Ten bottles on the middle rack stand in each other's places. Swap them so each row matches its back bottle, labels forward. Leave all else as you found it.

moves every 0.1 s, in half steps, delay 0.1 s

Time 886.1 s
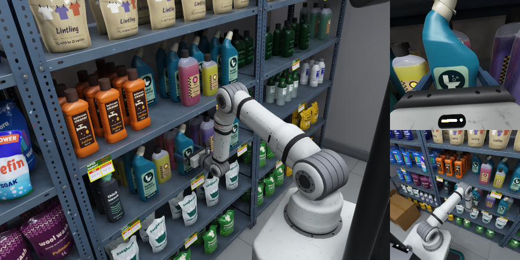C529 R474699563428501570570500572099e529610502

R500476500
hold
R500490500
R500490500502500502500
R502492498
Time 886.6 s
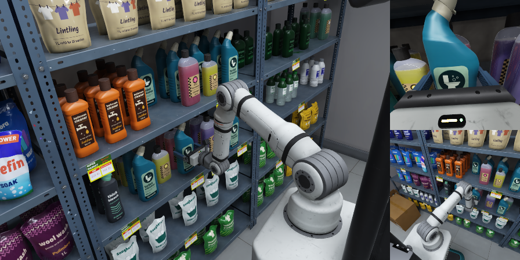C529 R474697563428501570570500572098e529607501

hold
hold
hold
R517494485
R535494467
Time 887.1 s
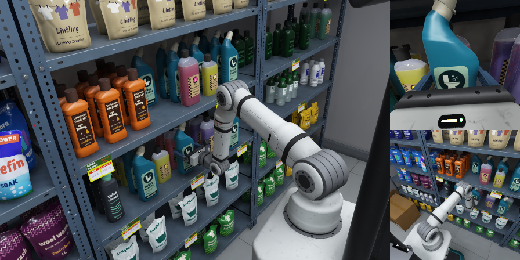C529 R475697562428500570570500572098e530607502

R554494447
R563492437
R570482428
R570468426
R553438432
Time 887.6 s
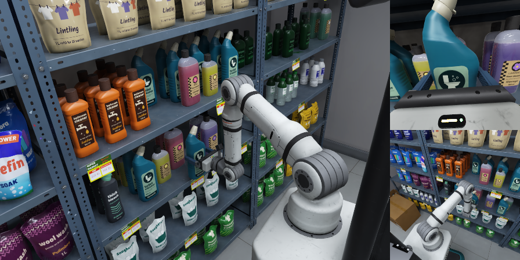C529 R490695548428501570570500572098e534603503

R532412443
R509392461
R496384472
R486380481
R484380481
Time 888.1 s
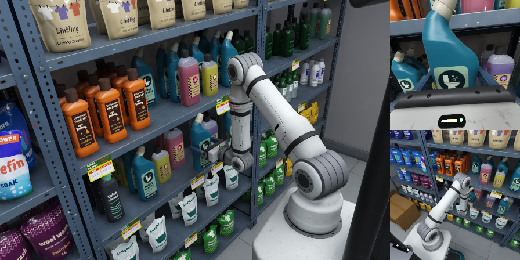C529 R494669536428501570570500572098e539576490

R484382481
R485382483
R483382483
R485384485
R485384485
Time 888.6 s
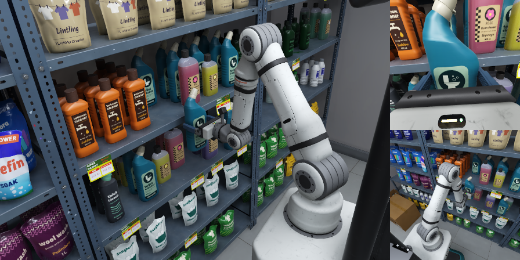C529 R490639532428501570570500572098e548551467

R481384487
R471384494
R460392507
R444414533
R432442554
